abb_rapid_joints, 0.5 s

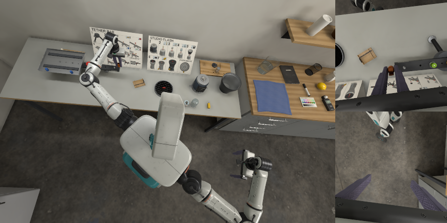R joints 121 90 -101 117 -81 107 -87, 329 -431 255, 0 0 -100, 90 43 0, 128. L joints 24 89 -12 72 86 -101 23, 346 660 209, 0 0 -100, -66 76 0, 20. Torso joints 388. Base. Camera -48 -30 1218, 34 14 -93, 66 -75 12
T_ROB_R: MoveAbsJ [120.8,89.9,-100.9,117.3,-80.5,107.5,-86.5], vmax, fine, tool0;
T_ROB_R: g_MoveTo 128.0;
T_ROB_L: MoveAbsJ [23.5,89.1,-11.8,72.4,85.6,-101.0,23.2], vmax, fine, tool0;
T_ROB_L: g_MoveTo 20.4;
Set_torso [388.1];
Set_base [0.0,0.0,0.0];

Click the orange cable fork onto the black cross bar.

T_ROB_R: MoveAbsJ [120.8,89.8,-100.8,117.3,-80.5,107.5,-86.5], vmax, fine, tool0;
T_ROB_L: MoveAbsJ [20.0,92.0,-15.8,62.5,89.7,-94.6,11.9], vmax, fine, tool0;
T_ROB_L: g_MoveTo 0.4;
Set_base [0.0,-0.1,0.0];
